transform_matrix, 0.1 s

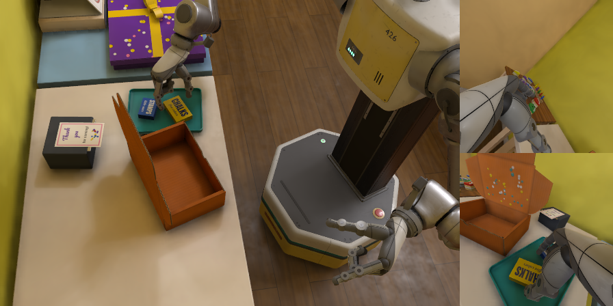R 583 -213 53, -2 37 -93, 100 6 0, 48, tips 11 7 134, 16 95 135, 6 47 80, -10 44 71. L 506 389 214, 86 -49 -15, -49 -87 -2, 73, tips 9 10 133, 16 -110 135, 6 -47 81, -10 -43 71. Base. Camera 870 545 1016, -30 -46 -84, -88 47 5
right matrix: -0.061 0.998 -0.022 0.583 0.927 0.065 0.370 -0.213 0.371 0.002 -0.929 0.053; gripper: 0.048; thumb: 0.011 0.007 0.134; index: 0.016 0.095 0.135; middle: 0.006 0.047 0.080; ring: -0.010 0.044 0.071
left matrix: 0.117 -0.494 0.861 0.506 -0.094 -0.869 -0.486 0.389 0.989 -0.024 -0.148 0.214; gripper: 0.073; thumb: 0.009 0.010 0.133; index: 0.016 -0.110 0.135; middle: 0.006 -0.047 0.081; ring: -0.010 -0.043 0.071
base: 0.000 0.000 0.000

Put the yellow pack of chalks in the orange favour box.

right matrix: -0.060 0.998 -0.022 0.582 0.927 0.064 0.370 -0.212 0.371 0.002 -0.929 0.043; gripper: 0.045; thumb: 0.012 0.010 0.134; index: 0.016 0.091 0.135; ring: -0.010 0.044 0.072
left matrix: 0.118 -0.494 0.861 0.506 -0.093 -0.869 -0.486 0.389 0.989 -0.023 -0.148 0.214; index: 0.017 -0.112 0.135; ring: -0.011 -0.043 0.072
